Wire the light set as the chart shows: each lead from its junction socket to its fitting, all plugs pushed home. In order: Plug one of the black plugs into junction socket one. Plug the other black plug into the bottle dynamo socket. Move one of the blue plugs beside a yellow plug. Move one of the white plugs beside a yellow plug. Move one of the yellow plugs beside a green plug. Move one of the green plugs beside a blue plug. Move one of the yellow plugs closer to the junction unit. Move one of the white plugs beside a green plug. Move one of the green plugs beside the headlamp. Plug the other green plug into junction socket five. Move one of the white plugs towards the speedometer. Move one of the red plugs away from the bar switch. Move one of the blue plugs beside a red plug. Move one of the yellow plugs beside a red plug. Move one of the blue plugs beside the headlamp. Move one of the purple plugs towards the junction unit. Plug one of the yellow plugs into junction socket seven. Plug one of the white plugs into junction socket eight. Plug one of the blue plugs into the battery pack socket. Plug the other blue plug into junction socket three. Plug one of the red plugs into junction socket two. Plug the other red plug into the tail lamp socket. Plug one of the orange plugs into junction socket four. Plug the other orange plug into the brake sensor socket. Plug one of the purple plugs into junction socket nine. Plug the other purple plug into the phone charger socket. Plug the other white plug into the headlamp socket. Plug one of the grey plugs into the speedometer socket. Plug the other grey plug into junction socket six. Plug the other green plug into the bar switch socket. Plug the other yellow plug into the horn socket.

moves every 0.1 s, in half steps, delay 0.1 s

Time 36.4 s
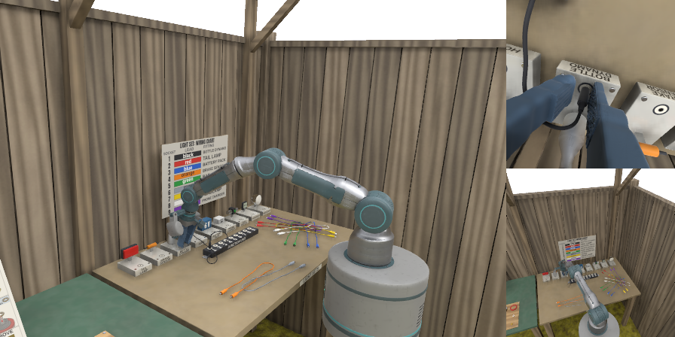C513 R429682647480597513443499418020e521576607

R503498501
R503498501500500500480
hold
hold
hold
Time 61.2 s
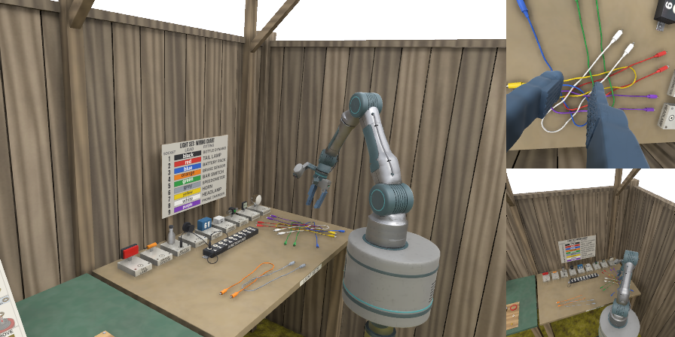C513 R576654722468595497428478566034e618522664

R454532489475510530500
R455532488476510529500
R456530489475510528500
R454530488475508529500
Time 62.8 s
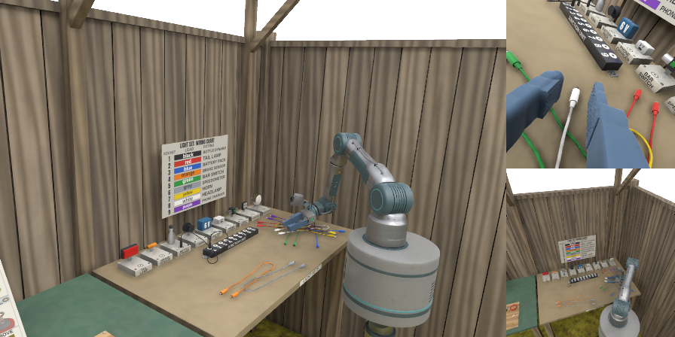C513 R547680718412535469463487592034e613570701

hold
R490506490500502500482
R480514482
R476522478500502498500
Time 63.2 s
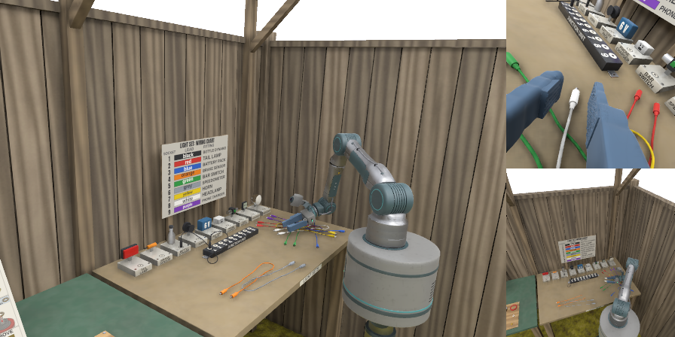C513 R545681717411535470464487592032e613570701

R480524482500504498500
R488522488
R494520494
R498516498
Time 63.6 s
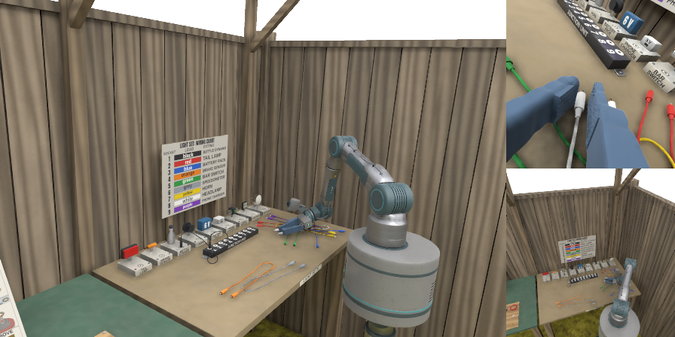C513 R541686714411536471465488593016e609573701

R500510498
hold
R500504498502500500493
hold
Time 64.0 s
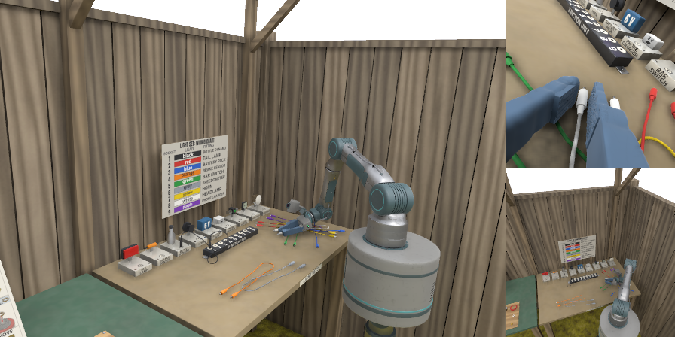C513 R541688714411535471465488593016e608575702

hold
hold
hold
hold
hold
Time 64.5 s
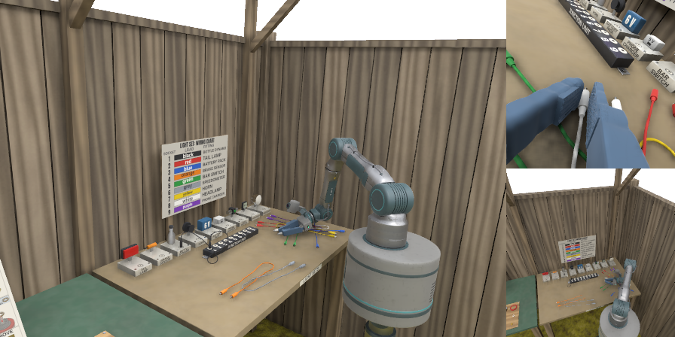C513 R541688713411535471465488593011e608576702

hold
R500494502
R500484500
R502472496
R506464494502496500500
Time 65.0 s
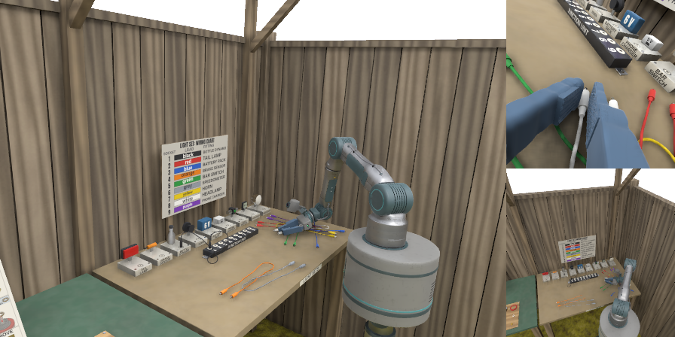C513 R541686714411536471465488593011e609575702

R510456492500488500500
R512452492500478500495
R516458486500470500495
R521466483500464500495
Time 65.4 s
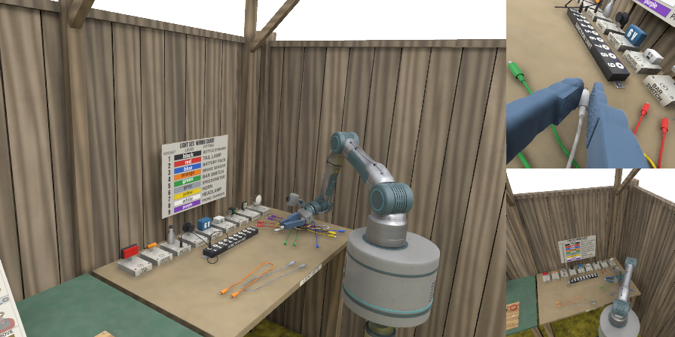C513 R543678712415536462455487588011e610568700

R529474477500460500500
R535482472500460502500
R541486469500460502500
R543488470498460499500
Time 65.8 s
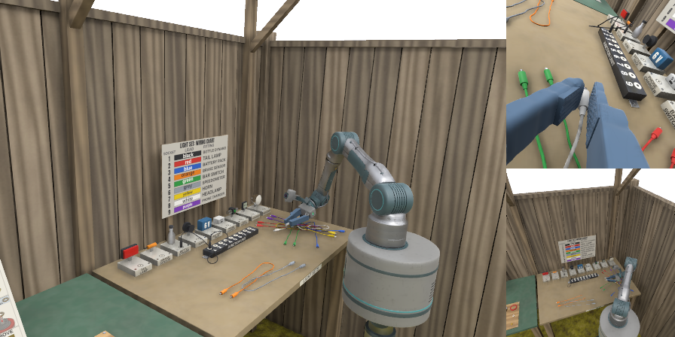C513 R549673708429536440432487572010e610568700

R544490470498460499500
R545492473500460500500
R547494477500460500500
R548496480500460500500
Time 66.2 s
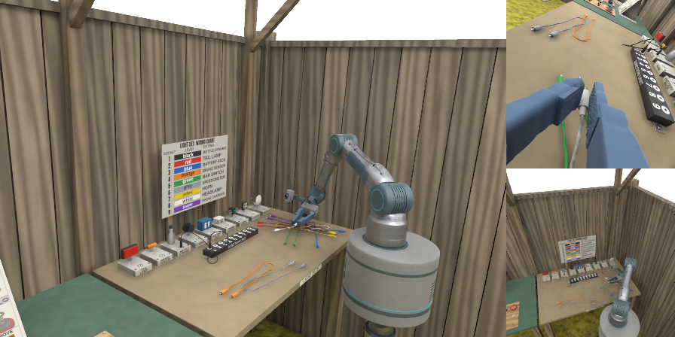C513 R559672702449536422414487550010e609571700

R549498481499462502500
R549498483500462500500
R550498484500460500500
R550498483500458500500
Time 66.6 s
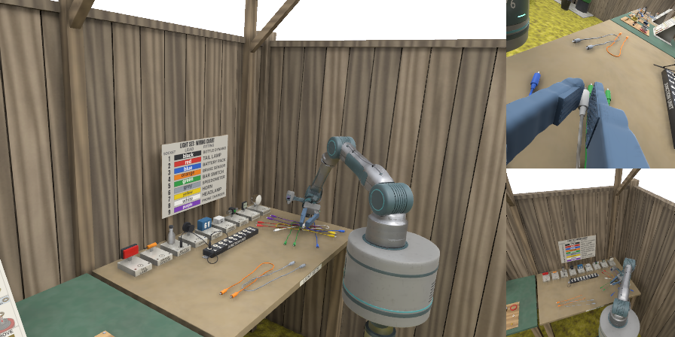C513 R569672699473536411404487524010e607574701

R550498485500460500500
R550498487500460500500
R549502487500460500500
R549506488500460500500
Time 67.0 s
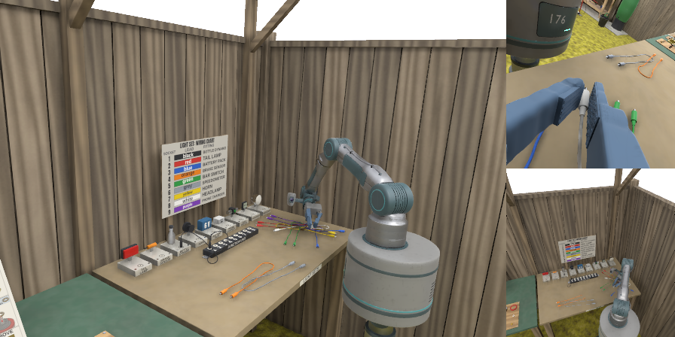C513 R580672697500536407401487495010e603576700

R548512492499460498500
R548516496500460498500
R546518496500460500500
R546518498500460500500
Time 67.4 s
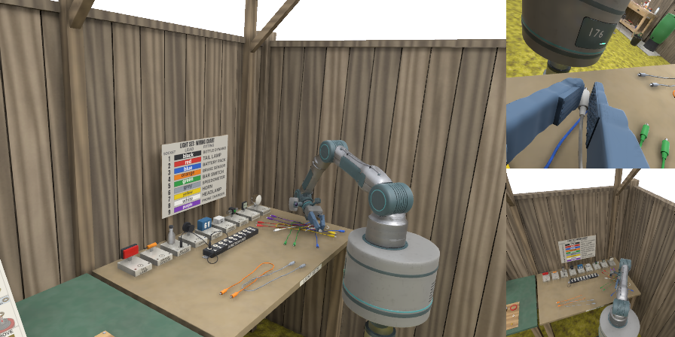C513 R590675696526535410406488468010e598578699

R544520497500460500500
R540520498500462500500
R528522499502464500500
R518526501502466500500
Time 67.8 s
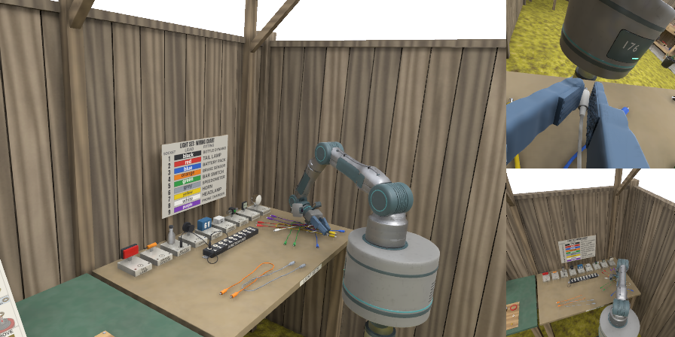C513 R599680696550535421419487443010e593580697

R510528501500470500500
R506526500500474500500
R504518500500480500500
R503510499502488501500
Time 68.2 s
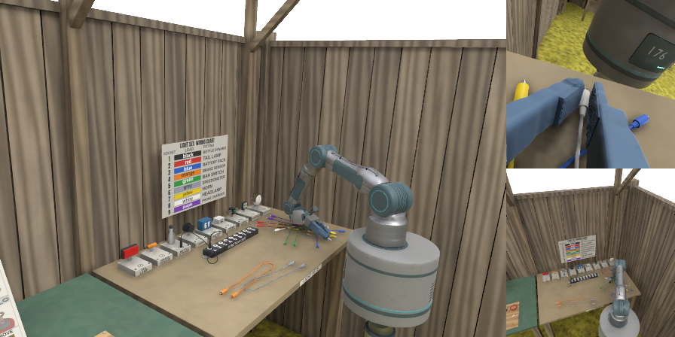C513 R601686696565535433432487427010e586584694

R501504498
hold
R501498498500500500500
hold
R502498496500500500510
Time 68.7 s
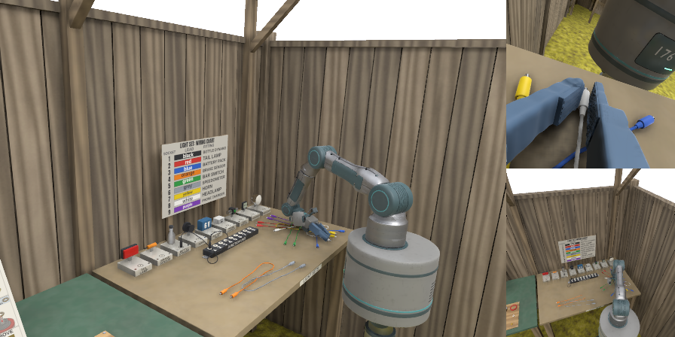C513 R601687696568536436435487425010e585585693

R502496496500500500508
hold
hold
R499496497
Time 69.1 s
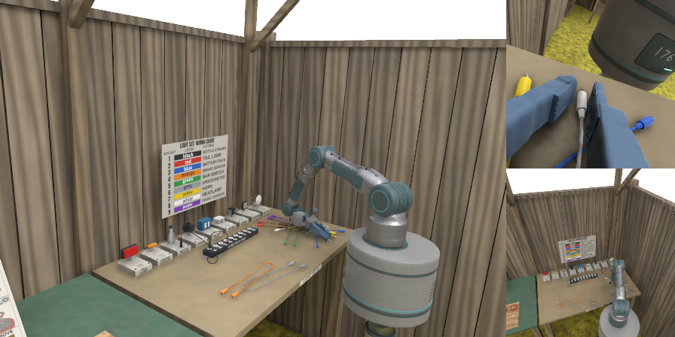C513 R601687696568535436435487425018e585585693

R499486497
R497474496500500500516
R492462498
R488458501
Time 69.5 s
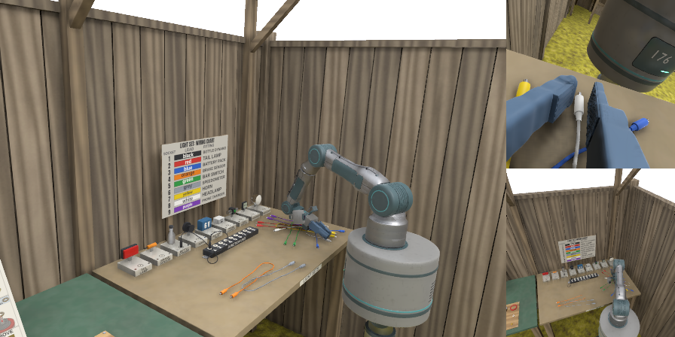C513 R600684696568535436435487425019e585583693

R490470502
hold
hold
hold
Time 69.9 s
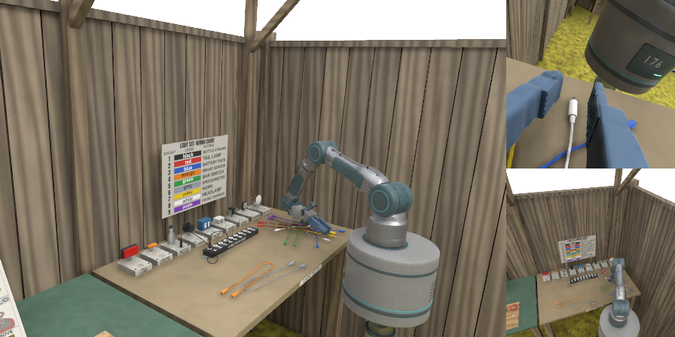C513 R598679697568535436435487425034e584579692

hold
hold
R504498509500492500500
R509498522500484500500
R513498536500476500500
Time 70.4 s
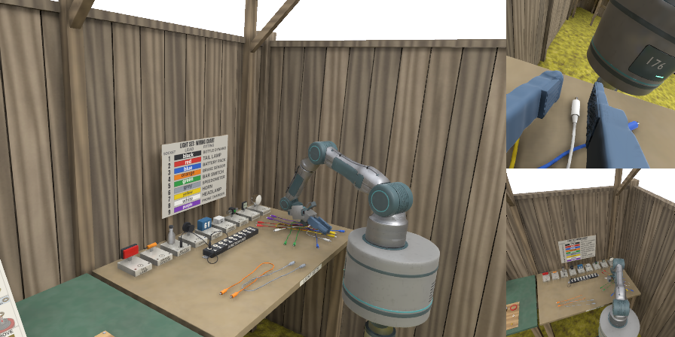C513 R599679698570535438438487423034e584579692

R517498544500470500500
R517500546502468501500
R515500542502470501500
R512498530500478500500
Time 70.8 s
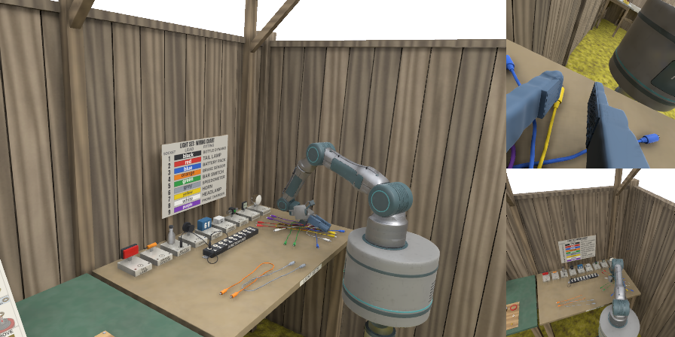C513 R602680708581536454455487412034e582580690

R508498518500486500500
R505498507
R501496501501496499500
hold
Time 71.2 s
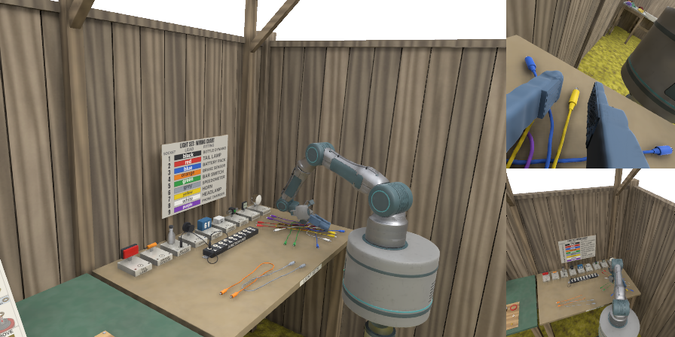C513 R604680712585536461463487408034e581581690

R500498497500500500500
R503500497500502500481
R513506496500504500500
R524514493501504501500
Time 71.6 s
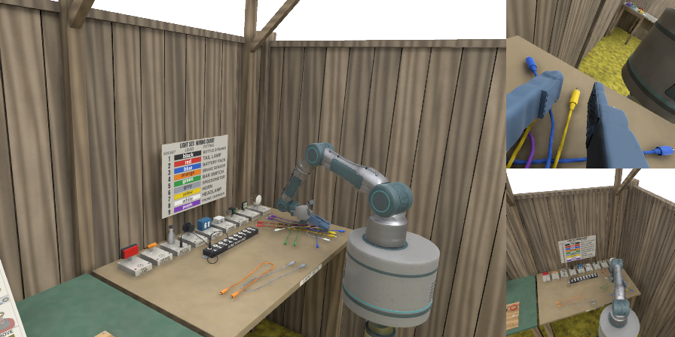C513 R604680712585535461463487408030e581581690

R530522493501506501500
R527524493500506500500
R517524494
R508522494
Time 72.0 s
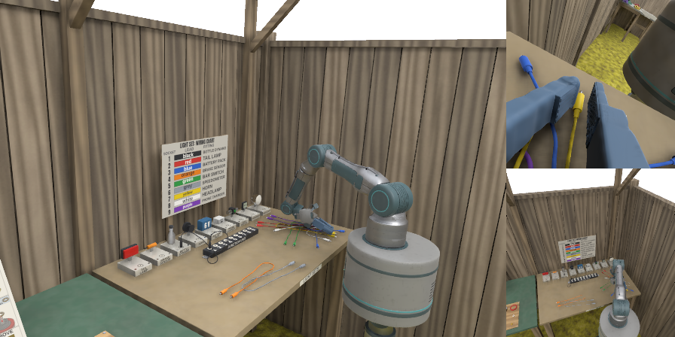C513 R609685711583535457459487410015e584583692

R503514494
R501510496
hold
hold
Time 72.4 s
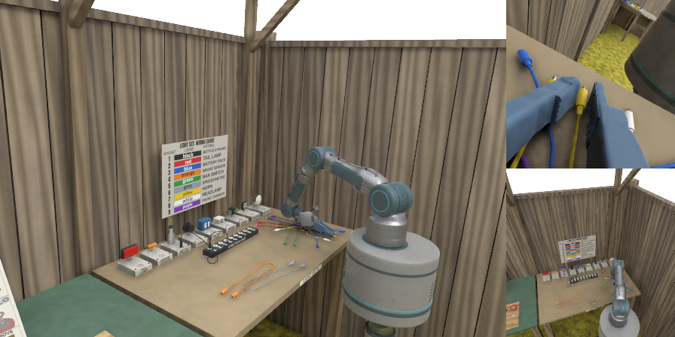C513 R610688710583535458459488410015e584586693

R501502496499500501494
hold
hold
hold
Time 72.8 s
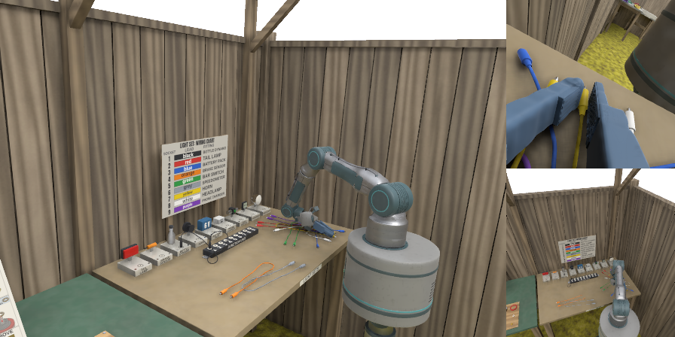C513 R610688710583535458459487410011e584586693

hold
hold
hold
hold
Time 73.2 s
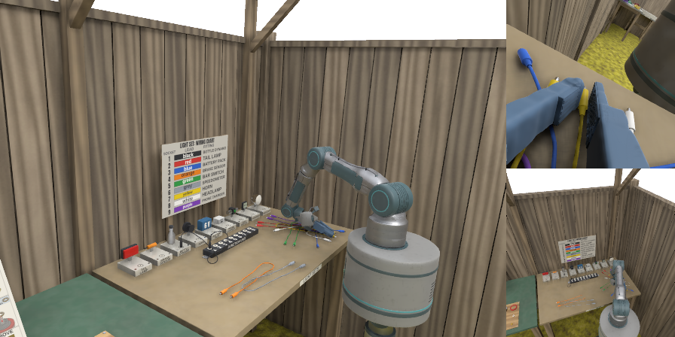C513 R610688710583535458459487410011e584586693

hold
hold
hold
hold
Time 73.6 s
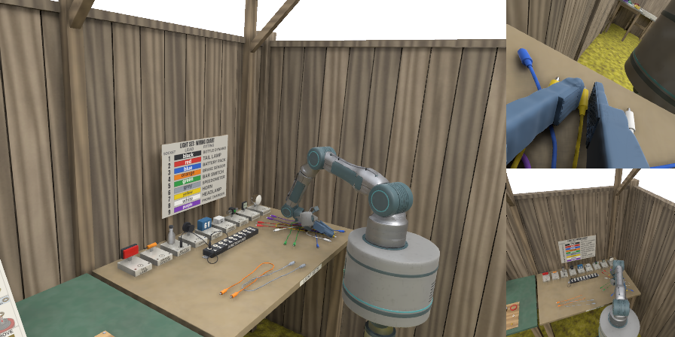C513 R610688710583535458459487410011e584586693

hold
hold
hold
R500492497
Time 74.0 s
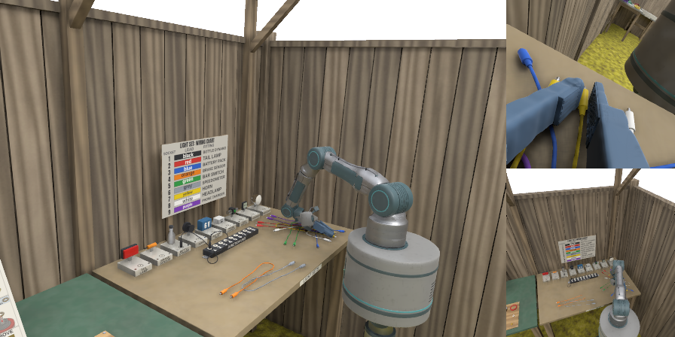C513 R610688710583535458459487410011e584586693

R501484499
R500472500501502501500
R500466500500504500500
R496454499500512500500
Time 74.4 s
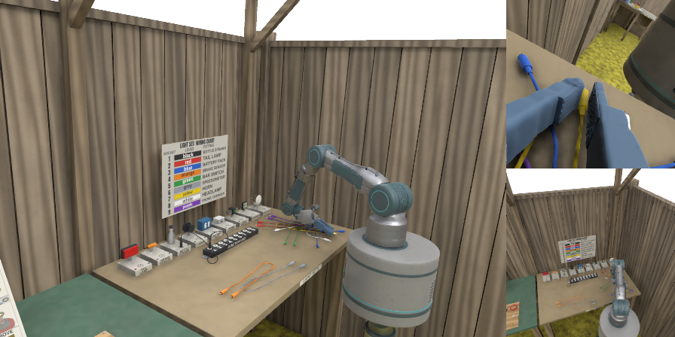C513 R610684711583536457459487410011e584584693

R491446492500520500495
R479444475500528500495
R471452455500534500495
R462460438501536498500
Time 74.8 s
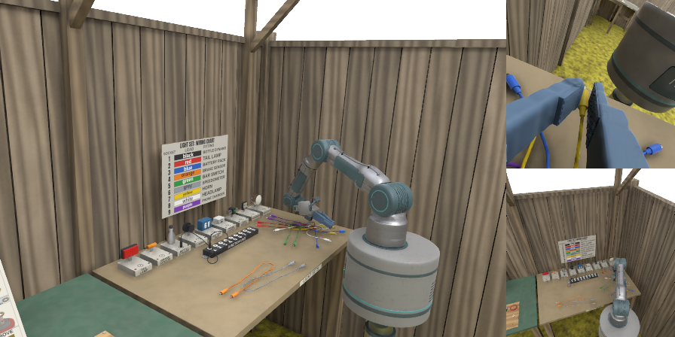C513 R606674708575536444445487417010e588577693

R457468431500538500500
R451478429500538500500
R446486430500540500500
R439496433500540500500
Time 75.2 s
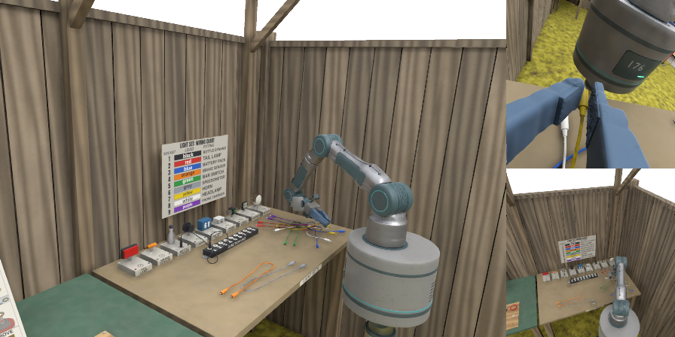C513 R597669694558536427425488435010e589571691

R437504437500540500500
R435514444500540500500
R433522451500540502500
R432532455500540502500
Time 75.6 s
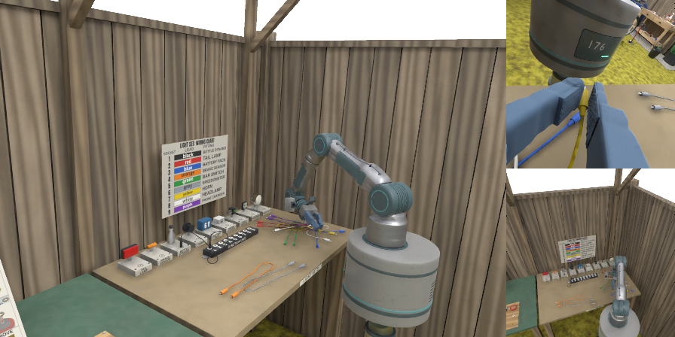C513 R583670682536536414410488458010e589570691

R433536457502538500500
R438540462502536500500
R446538468502534502500
R464536478500528502500
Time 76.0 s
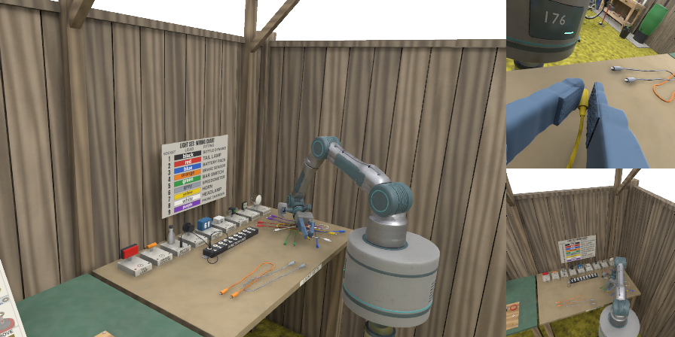C513 R570678675512536407402488482010e588573692

R480534486500522502500
R489530493502518499500
R496526495502514499500
R499518498502510499500
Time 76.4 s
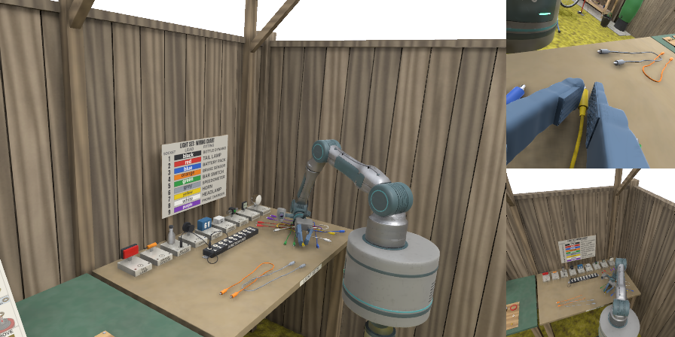C513 R565685673498536407401487497010e589577694

R499512498501506502500
hold
hold
hold
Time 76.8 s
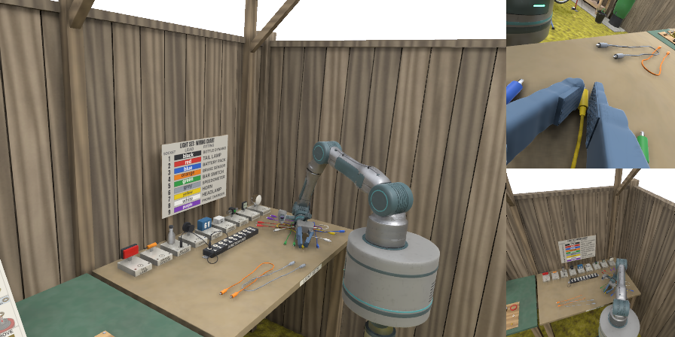C513 R565687673494536407401487501010e590579695

hold
hold
R501498497499500498510
R503498497499500498508
